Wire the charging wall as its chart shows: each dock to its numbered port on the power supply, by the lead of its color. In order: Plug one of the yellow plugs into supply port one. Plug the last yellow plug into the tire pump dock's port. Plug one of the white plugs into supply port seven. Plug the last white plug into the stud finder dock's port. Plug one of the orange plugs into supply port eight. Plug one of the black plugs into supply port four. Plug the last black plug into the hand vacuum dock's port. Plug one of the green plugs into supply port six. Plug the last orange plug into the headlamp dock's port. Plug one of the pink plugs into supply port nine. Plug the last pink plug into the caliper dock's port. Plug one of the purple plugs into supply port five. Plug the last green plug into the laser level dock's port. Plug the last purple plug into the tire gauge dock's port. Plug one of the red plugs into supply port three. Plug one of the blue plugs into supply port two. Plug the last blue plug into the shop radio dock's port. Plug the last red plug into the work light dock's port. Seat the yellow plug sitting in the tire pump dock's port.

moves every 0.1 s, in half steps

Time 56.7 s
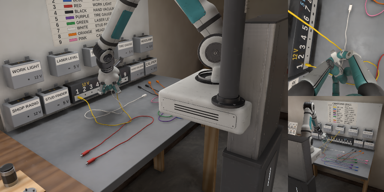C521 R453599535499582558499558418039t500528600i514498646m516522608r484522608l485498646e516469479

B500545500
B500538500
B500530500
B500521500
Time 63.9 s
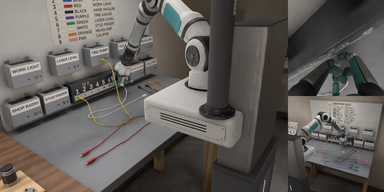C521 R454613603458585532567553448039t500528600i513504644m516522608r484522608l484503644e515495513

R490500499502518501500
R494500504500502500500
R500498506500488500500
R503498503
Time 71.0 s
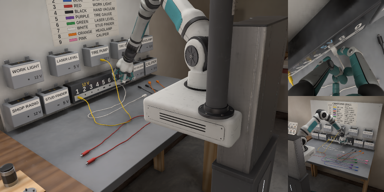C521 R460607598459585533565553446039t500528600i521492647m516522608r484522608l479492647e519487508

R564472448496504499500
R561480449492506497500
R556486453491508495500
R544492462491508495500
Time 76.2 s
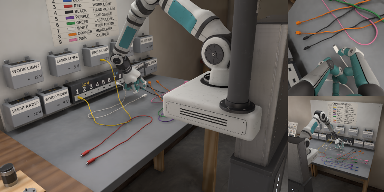C521 R488617580539584539441555441039t500528600i521493647m516522608r484522608l479493647e514492505

R503524499
R503512499
hold
hold
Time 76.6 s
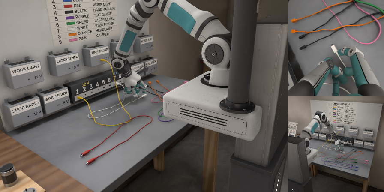C521 R488622580539584539441554441039t500528599i521493647m516522608r484522608l479493647e513495506

hold
Ri498500500l502500500
hold
hold
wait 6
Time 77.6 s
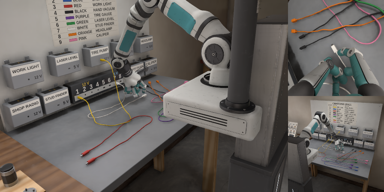C521 R488622580538584539441554441039t500528599i520493647m516522608r484522608l480493647e513494506

R510508508
R518518516500498500500
R518524516
R515524513
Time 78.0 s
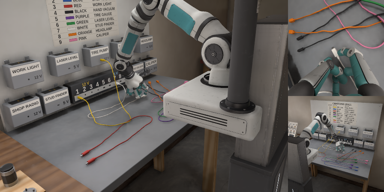C521 R491626583538584539441554440039t500528600i519493647m516522608r484522608l480493647e513497508

R508522507
R504520501
R503510499
hold
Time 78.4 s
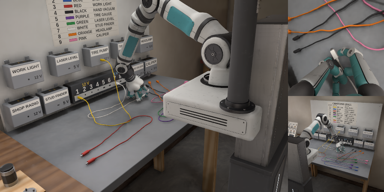C521 R492629584538584539441554440039t500528599i519493647m516522608r484522608l480493647e513500510

R503498499
hold
Ri494502500l506502500
Ri492503498l508503498
Ri492503498l509503497
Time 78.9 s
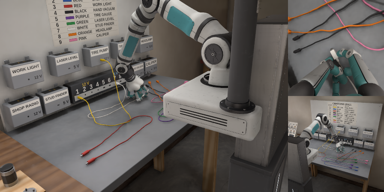C521 R492629584538584539441554440039t500528600i516495647m516522608r484522608l484495647e513500510

Ri490503496l510504496
Ri490503495l510503495
Ri490503495l510503495
Rl510502495
Ri491501495
Rl510501495
hold
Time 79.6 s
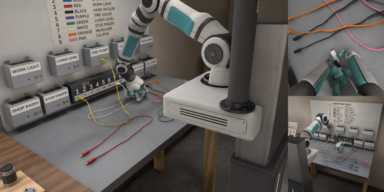C521 R492629584538584539441555440039t500528599i513497646m516522608r484522608l487497646e513500510

hold
Ri488503493l512503493
hold
hold
Rl512502493
Ri488502493
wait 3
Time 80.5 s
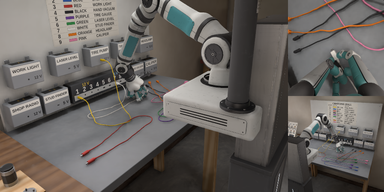C521 R492629584538584539441555440039t500528600i513498645m516522608r484522608l488498645e513500510

hold
R503478499
R503456499
R502446501
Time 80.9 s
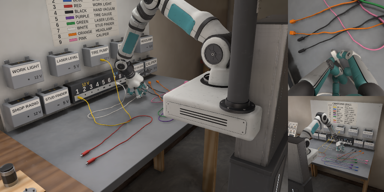C521 R492623584538584539441554440039t500528599i513499645m516522608r484522608l488499645e514496509

R502452501
R503472499
R503490499
hold
hold
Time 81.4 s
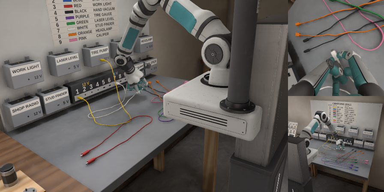C521 R492618584538584539441554440039t500528600i513499645m516522608r484522608l488499645e516493507

hold
R509488492496494501500
R517476487494484500500
R528464480491478501500
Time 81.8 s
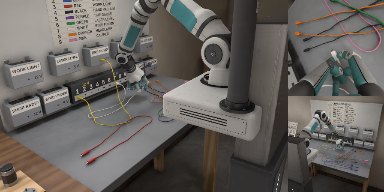C521 R493616583536585539445553435039t500528600i513499645m516522608r484522608l488499645e518489505

R534458475489472501500
R536454474489470501500
R537454472491470503500
R537456472492470504500
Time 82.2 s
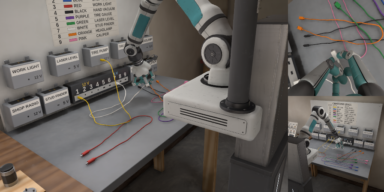C521 R501607577526588539460547421039t500528599i513499645m516522608r484522608l488499645e528477498

R534458473495470503500
R528466480496476501500
R520476485497484501500
R511488493
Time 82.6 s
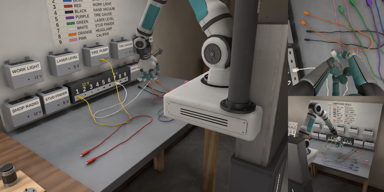C521 R506600573518590541474544414039t500528600i513499645m516522608r484522608l488499645e536468491

hold
hold
hold
hold
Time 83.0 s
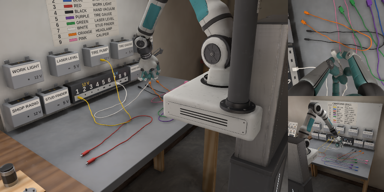C521 R506599572517590541475544414039t500528599i513499645m516522608r484522608l488499645e537468491

B500496500
R503498499 B500486500
B501477500
B501478500
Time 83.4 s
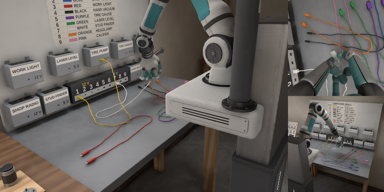C521 R508599575517590541476544414039t500528600i513499645m516522608r484522608l488499645e540468495

B501488500
hold
hold
hold
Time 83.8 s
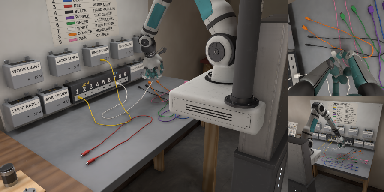C521 R511599579517590541475544414039t500528599i513499645m516522608r484522608l488499645e542468498

hold
hold
hold
hold
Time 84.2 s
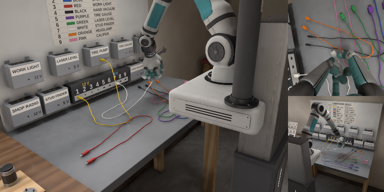C521 R512599579517590541475544414039t500528600i513499645m516522608r484522608l488499645e542468498

hold
R486486485502492501500
R466474470503484503500
R450468454503478503500
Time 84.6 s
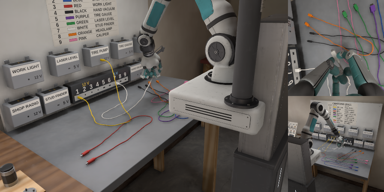C521 R508597576514589543480545413039t500528599i513499645m516522608r484522608l488499645e542466494

R437468443504474501500
R429472436504470501500
R427480435503468503500
R426488437501468503500
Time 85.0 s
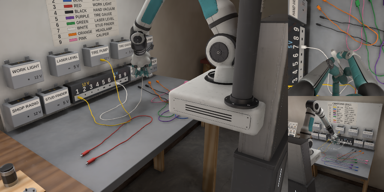C521 R492591563503588547499547412039t500528600i513499645m516522608r484522608l488499645e542462485

R426496437500468500500
R424500437499468502500
R425502435499468502500
R427502435501468503500
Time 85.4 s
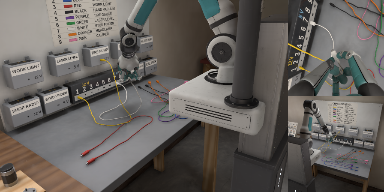C521 R474591548491588547521548415039t500528600i513499645m516522608r484522608l488499645e539462480

R426504437501470503500
R424504437499470502500
R424504437501470503500
R426502437501470503500
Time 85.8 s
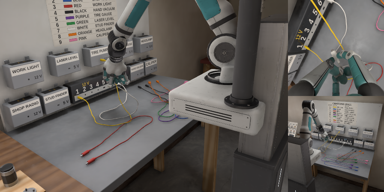C521 R458592536481587545537549421039t500528599i513499645m516522608r484522608l488499645e533464476

R426504437501472503500
R426504437501472504500
R424504437501472504500
R424504439503474505500
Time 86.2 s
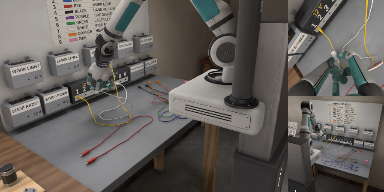C521 R439593520469586540554551433039t500528600i513499645m516522608r484522608l488499645e527467473

R425506441503476505500
R424512451501478504500
R421520465501480504500
R425532490501484504500
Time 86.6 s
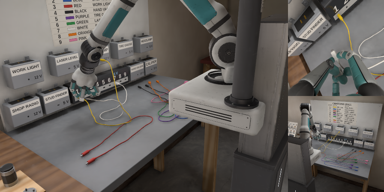C521 R420596509460584536563554444039t500528599i513499645m516522608r484522608l488499645e517472471

R434542509501490504500
R442548529
R449548540
R454542542
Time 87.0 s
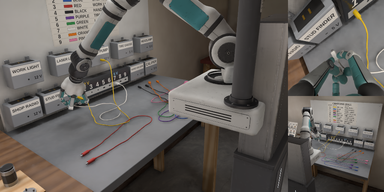C521 R406607513458584534565554447039t500528600i513499645m516522608r484522608l488499645e505484475

R459534541
R465522537
R474512527
R487504515
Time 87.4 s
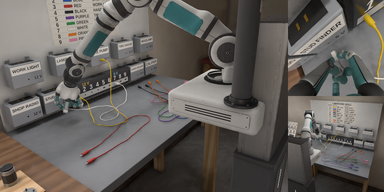C521 R398613520457584534565555447039t500528599i513499645m516522608r484522608l488499645e499493479

hold
R504496501501498503500
R504496501
hold
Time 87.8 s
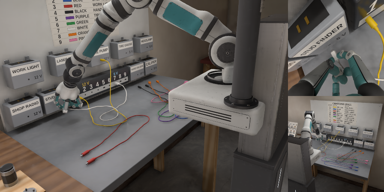C521 R397614521456583534565555448039t500528600i513499645m516522608r484522608l488499645e498494479

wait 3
R504496501
hold
R504498501
hold
hold
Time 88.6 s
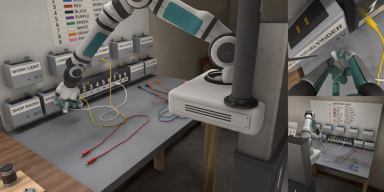C521 R397614521456583534565556448039t500528600i513499645m516522608r484522608l488499645e499494479

hold
hold
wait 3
R496498505498502499500
R491498509
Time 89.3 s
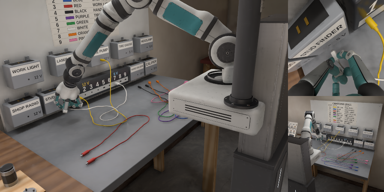C521 R396614522457584534565555447039t500528599i513499645m516522608r484522608l488499645e498494479

R490496511497500501500
R493496508
R496498507
R496498505
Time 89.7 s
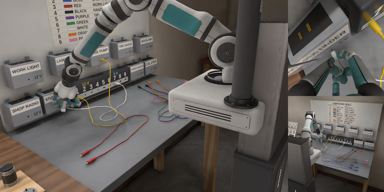C521 R394614524456584533564555446039t500528600i513499645m516522608r484522608l488499645e497496481

R497498503
R497496503
R496496505
R496498507
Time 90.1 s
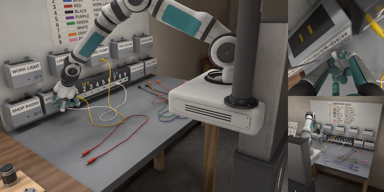C521 R393613524457584533564555446039t500528599i513500645m516522608r484522608l488500645e497497481

R496498507
R496498505
R496498507
R497496508
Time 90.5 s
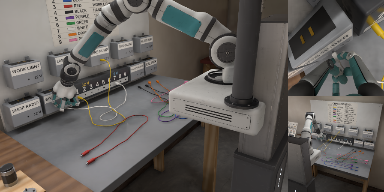C521 R392613525457584533564554446039t500528600i513502644m516522608r484522608l488503644e497498481

R496494507
R494492504
R494496504
R496502505
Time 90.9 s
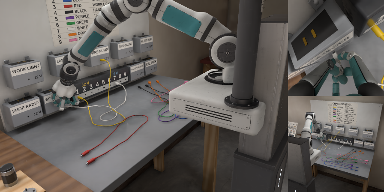C521 R392612525457584533565554446039t500528599i513503644m516522608r484522608l488504644e497498481

R496508505
R496508505
R496500505
R496494505
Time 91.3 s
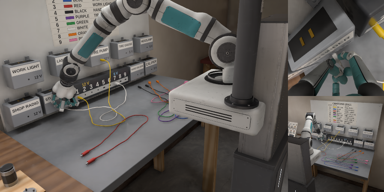C521 R391614526457584533564554446039t500528600i513502644m516522608r484522608l489503644e496499482

R501494503
hold
hold
hold
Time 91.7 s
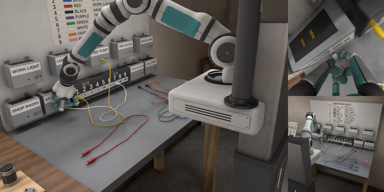C521 R391613526457584533564554446039t500528600i513502645m516522608r484522608l488503644e496499482

R499492502
R497488501
R499492504
R501500504
